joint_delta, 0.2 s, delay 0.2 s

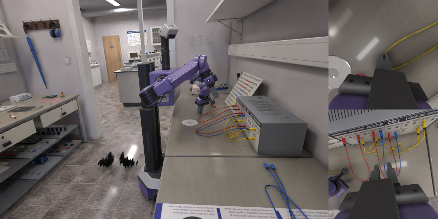R joints 125 94 85 131 -48 -113 70, 413 -347 222, 42 4 -90, 9 -100 0, 23. L joints 85 -1 88 95 -38 -125 -87, 309 -76 28, -21 24 -95, 74 67 0, 2. Torso joints 630. Base. Camera 374 -1401 486, -24 92 -31, 97 23 -6

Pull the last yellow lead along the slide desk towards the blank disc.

L490496497494485506494498 B500500500
